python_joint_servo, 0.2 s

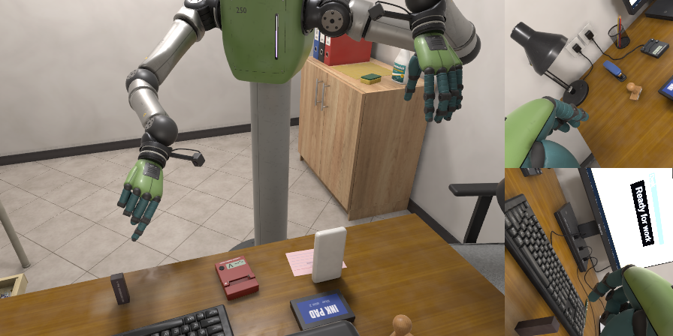R joints 59 12 -68 65 11 -44 17, 757 -18 155, 53 -26 -81, 71 66 25, 45, tips 15 6 124, 15 88 125, 6 44 75, -10 40 66, -22 39 60. L joints -12 76 37 123 63 -92 44, 421 481 361, 0 0 -100, -91 -42 0, 96, tips 15 12 123, 21 -106 124, 4 -106 125, -13 -107 122, -28 -104 102. Camera 1199 445 631, -79 -35 -50, -39 92 -3
right.servo_j([1.032, 0.206, -1.191, 1.132, 0.191, -0.765, 0.304])
right.gripper.move(0.045)
right.move_thumb(0.015, 0.006, 0.124)
right.move_index(0.015, 0.088, 0.125)
right.move_middle(0.006, 0.044, 0.075)
right.move_ring(-0.010, 0.040, 0.066)
right.move_little(-0.022, 0.039, 0.060)
left.servo_j([-0.217, 1.323, 0.639, 2.147, 1.092, -1.606, 0.773])
left.gripper.move(0.096)
left.move_thumb(0.015, 0.012, 0.123)
left.move_index(0.021, -0.106, 0.124)
left.move_middle(0.004, -0.106, 0.125)
left.move_ring(-0.013, -0.107, 0.122)
left.move_little(-0.028, -0.104, 0.102)

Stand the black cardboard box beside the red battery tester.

right.servo_j([0.990, 0.168, -1.187, 1.013, 0.051, -0.630, 0.355])
right.move_thumb(0.015, 0.005, 0.124)
right.move_middle(0.007, 0.044, 0.074)
right.move_little(-0.021, 0.039, 0.059)
